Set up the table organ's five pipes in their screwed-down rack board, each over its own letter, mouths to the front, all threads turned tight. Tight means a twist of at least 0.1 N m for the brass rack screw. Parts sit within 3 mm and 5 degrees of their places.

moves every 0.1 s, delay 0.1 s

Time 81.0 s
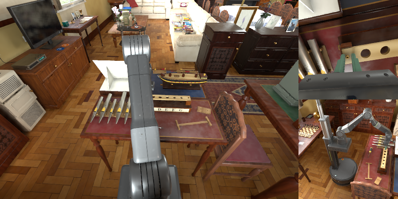C543 R496673443500600501600500507017e490553373 E500543

R500499499500442499500
R500499499500442499500
R500499499500442500500
R501499499500442500500
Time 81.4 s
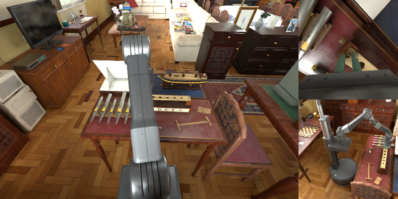C543 R496673443500600500557500582017e490553373 E500543

R501499499500442500500
R500499499500442500500
R500500499500442500500
R500500499500442500500
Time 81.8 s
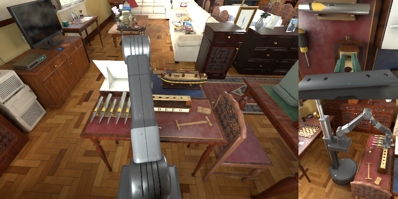C543 R496673443500600500471500596017e490553373 E500543

R500499500500442500500
R500499500500442500500
R500499499500442500500
R500499499500447500482
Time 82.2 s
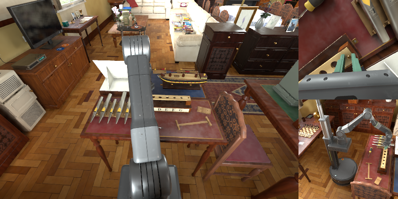C543 R496673443500600499407501538017e490553373 E500543

R501499499501467500500
hold
R500499499500498500500
hold
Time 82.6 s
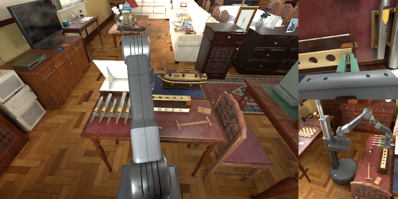C543 R496673443500600500400500509010e490553373 E500543

hold
R502499499500501500500
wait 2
R502499499500525500500
R502499499500550500500
R502499499500558499500
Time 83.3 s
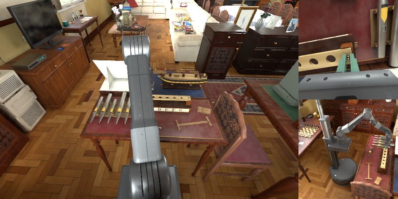C543 R496673443500600500406500534010e490553373 E500543

R502499499500559499500
R503499498500559500500
R503499498500559500500
R503499498499560500500
